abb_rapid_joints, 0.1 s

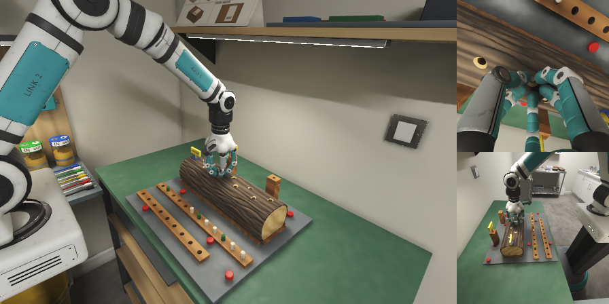R joints -1 30 99 0 50 -59, 610 13 135, 0 0 -100, 50 87 0, 21, tips 0 -18 146, 17 -6 146, 11 15 146, -11 15 146, -18 -5 146. Torso joints 720. Base. Camera 132 -538 561, 62 66 -43, 74 -67 4
MoveAbsJ [-1.2,29.8,99.4,0.0,50.4,-58.9], vmax, fine, tool0;
g_MoveTo 20.5;
Set_thumb [0.0,-18.2,146.1];
Set_index [17.3,-5.7,146.0];
Set_middle [10.6,15.1,146.1];
Set_ring [-10.8,14.6,146.0];
Set_little [-17.6,-5.4,146.0];
Set_torso [719.8];
Set_base [0.0,0.0,0.0];

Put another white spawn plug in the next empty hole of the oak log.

MoveAbsJ [-1.2,27.8,100.7,0.0,51.2,-58.9], vmax, fine, tool0;
g_MoveTo 24.3;
Set_thumb [0.0,-19.3,146.3];
Set_index [19.6,-6.9,146.4];
Set_middle [11.8,17.1,146.5];
Set_ring [-12.0,16.3,146.4];
Set_little [-19.9,-6.0,146.4];
